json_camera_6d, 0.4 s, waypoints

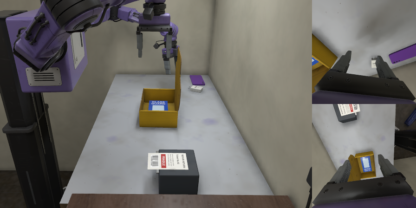R -6 -166 841, -1 90 43, -100 -2 1, 80. L 92 -183 1388, 12 93 35, 66 -34 67, 73. Base. Camera 548, 1 -90 -43
{"right": {"position": [-0.006, -0.166, 0.841], "rotation": [-0.014, 0.430, -0.903, -1.000, -0.016, 0.008], "gripper": 0.080}, "left": {"position": [0.092, -0.183, 1.388], "rotation": [-0.741, -0.149, 0.655, 0.661, -0.336, 0.671], "gripper": 0.073}, "base": [0.000, 0.000, 0.000]}

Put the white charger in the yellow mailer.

{"right": {"position": [-0.005, -0.165, 0.841], "rotation": [-0.014, 0.430, -0.903, -1.000, -0.017, 0.008], "gripper": 0.080}, "left": {"position": [0.177, -0.193, 1.411], "rotation": [-0.900, 0.015, 0.436, 0.395, -0.399, 0.828], "gripper": 0.067}, "base": [0.000, 0.000, 0.000]}
